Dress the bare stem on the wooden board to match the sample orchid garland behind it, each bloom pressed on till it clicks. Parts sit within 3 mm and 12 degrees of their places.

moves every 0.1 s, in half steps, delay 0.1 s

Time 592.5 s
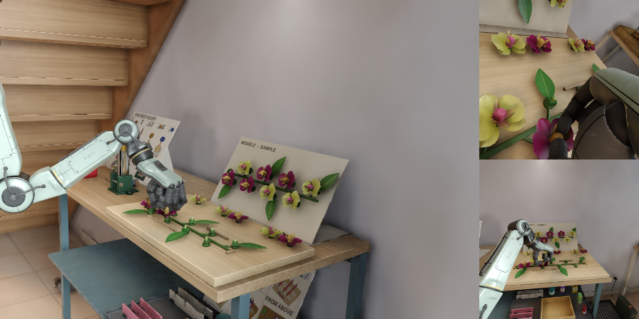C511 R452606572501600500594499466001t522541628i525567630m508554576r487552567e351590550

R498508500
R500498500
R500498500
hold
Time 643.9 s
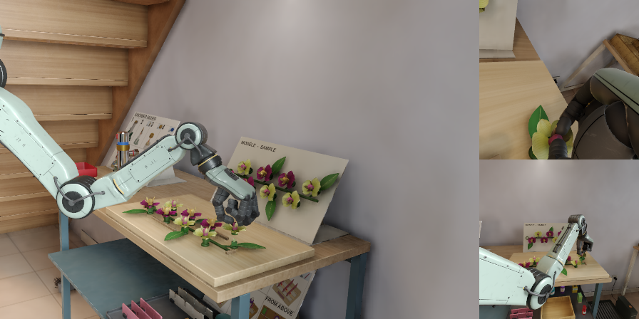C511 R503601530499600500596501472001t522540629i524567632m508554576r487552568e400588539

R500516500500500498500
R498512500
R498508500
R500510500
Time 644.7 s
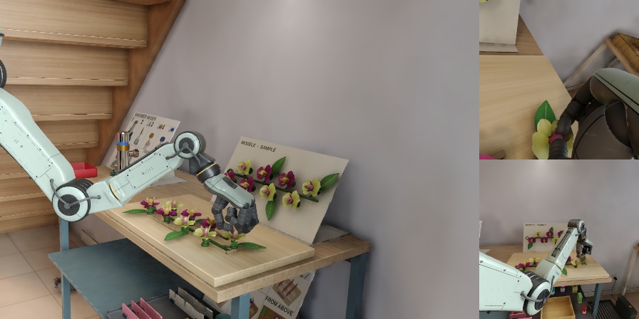C511 R503606530501600500596499472001t522540629i525567631m508554576r487552568e397590539

hold
hold
R500510500
R500500500
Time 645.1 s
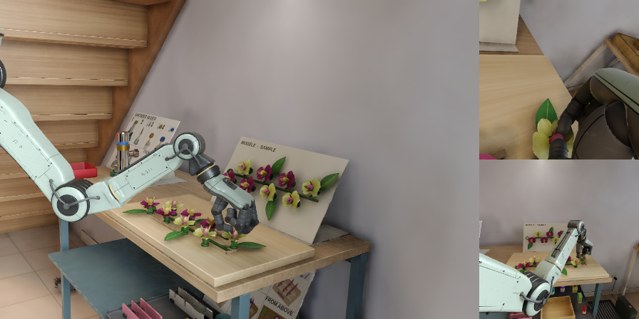C511 R503606530501600500596499472001t522540629i525567631m508554576r487552568e397590539

R500500500
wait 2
Rt500504498i500496498
Rt500499500i500499500
Ri500501500
Rt500499500
Rt500499500i500502500
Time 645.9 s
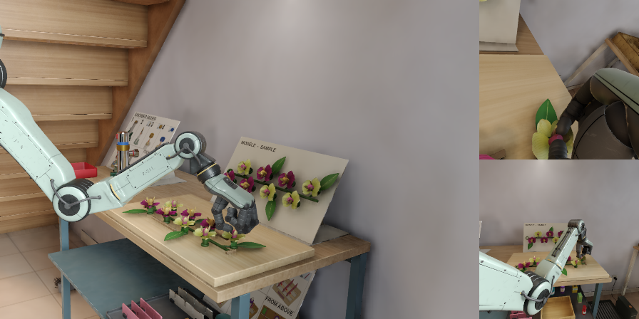C511 R503606530500600500596500472002t522539629i525567631m508554576r487552568e397590539

Rt500498500
Rt500494501i499506500m500500501r500500501
Rt500493500i498511499m500499506r500498505
Rt500496500m500500507r500497508
Rt500500499i499504500m500500507r500497508
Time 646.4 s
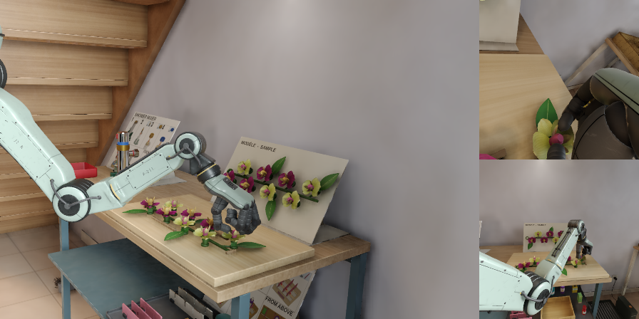C511 R503606530500600500596500472012t522533629i523576630m508553580r487550571e397590539

R500496500t500502499i500499500m500500507r500499506
R500488500t500503500m500499506
R500480500r500500502
R500472500
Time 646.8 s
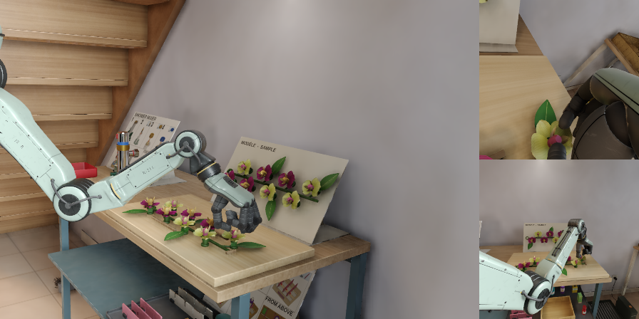C511 R503605530500600500596500472010t522535629i523577630m508552588r487548579e397590539

R500462500t500495500i499505500m500500501
R500454500t500491501i499508500
R503446495t500489501i499510500
R510434488
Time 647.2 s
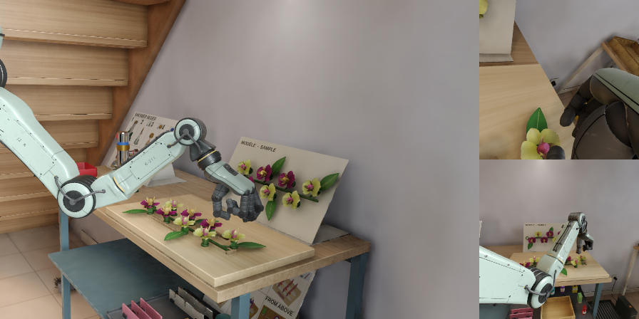C511 R503596530500600500596500472020t522529629i523583630m508552589r487548579e400587539

R517426481t500497499
R522430474
R523438471
R521448472
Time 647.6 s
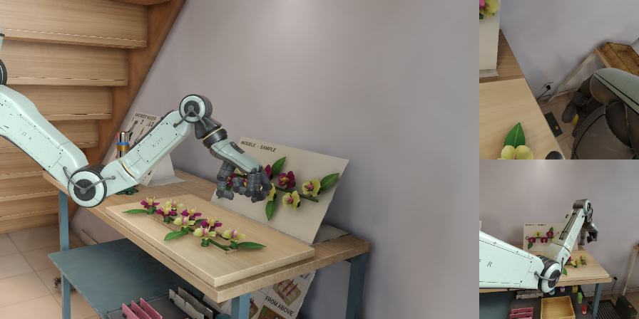C511 R507581525500600500596500472027t522524629i522588630m508552590r487548579e409579536

R520462476
R515476483
R508486490
R503494495
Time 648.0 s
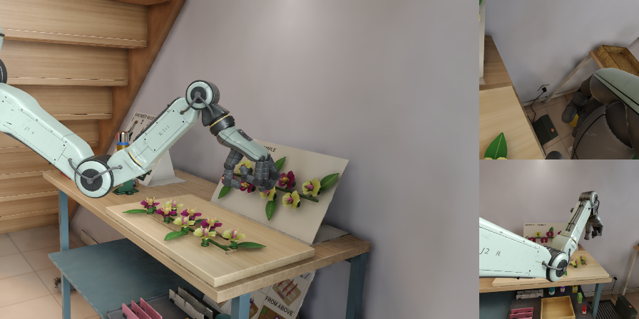C511 R511573520500600500596500472027t522525629i522588630m508552590r487548579e414571533

hold
hold
hold
hold
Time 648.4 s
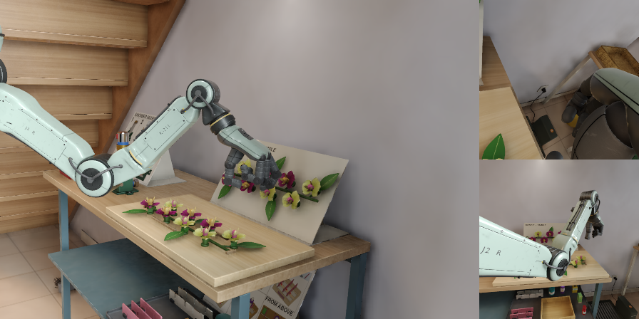C511 R511573520500600500596500472027t522524629i522588630m508552590r487548579e415571532

hold
hold
hold
hold
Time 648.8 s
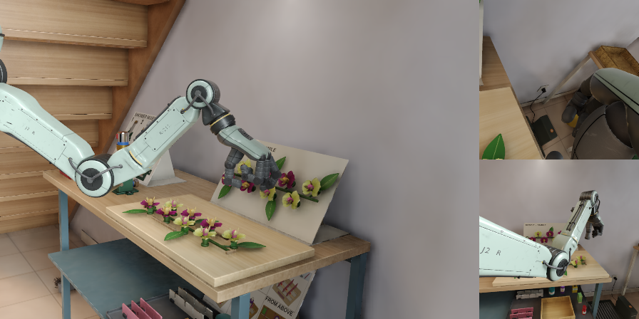C511 R511573520500600500596500472027t522524629i522588630m508552590r487548579e415571532

done
